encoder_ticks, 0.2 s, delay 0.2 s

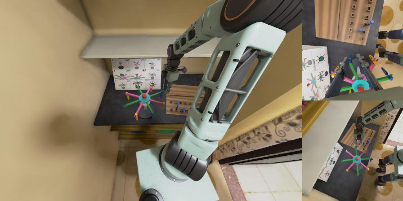R joints 44 25 36 114 -17 44 -96, 463 -99 218, 5 3 -100, -99 -11 -5, 30. Torso joints 424. Camera -8 118 752, 59 -13 -80, -22 -98 0
2550,2333,2453,3345,1854,2548,959,30,424

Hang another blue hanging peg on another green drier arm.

2784,2301,2480,3439,2028,2460,899,30,424
